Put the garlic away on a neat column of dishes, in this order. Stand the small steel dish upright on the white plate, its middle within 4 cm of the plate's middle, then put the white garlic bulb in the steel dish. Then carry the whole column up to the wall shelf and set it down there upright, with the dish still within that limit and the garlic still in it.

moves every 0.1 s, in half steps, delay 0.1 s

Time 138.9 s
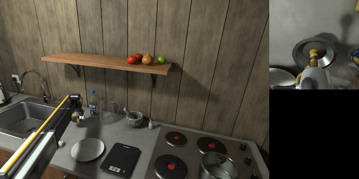C523 R400679509500600500511500599000e401629484

R521498468
R536496442
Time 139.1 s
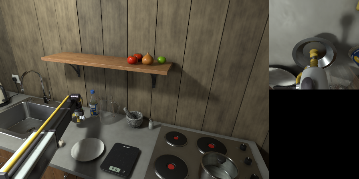C523 R401679508500600500511500599000e402629484

R548494421
R557494410
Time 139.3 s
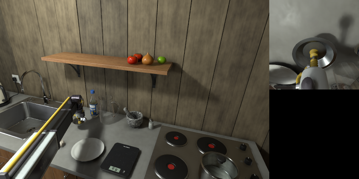C523 R405678501500600500511500599000e405629478

R558494405
R557494407
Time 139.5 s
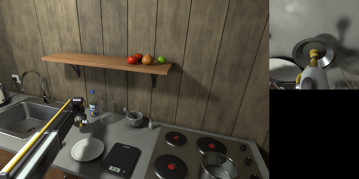C523 R411678492500600500511500599000e410628469

R557494407
R558494408
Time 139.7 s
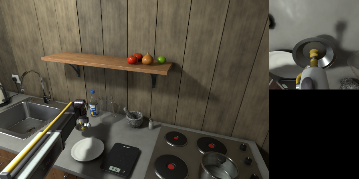C523 R417677482500600500511500599000e415627459

R557494407
R555498411
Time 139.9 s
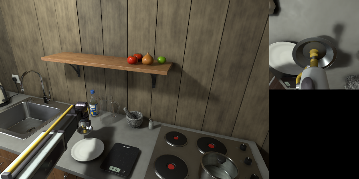C523 R423677472500600500511500599000e420627450

R551506418
R544512428
